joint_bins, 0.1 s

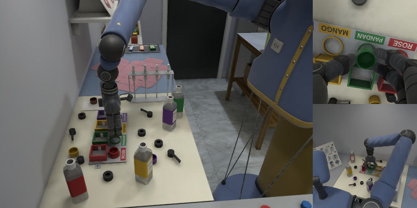R joints 109 23 -127 96 -58 15 74, 811 -111 69, 0 1 -100, 3 100 1, 29, tips 0 -27 176, 15 26 178, -15 25 178. Torso joints 689. Base. Camera 848 684 710, -22 -80 -55, -96 26 0

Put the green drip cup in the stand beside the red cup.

126 127 128 126 129 127 127 25 128 128 128 128 128 128 128 128 128 128 128 128 128
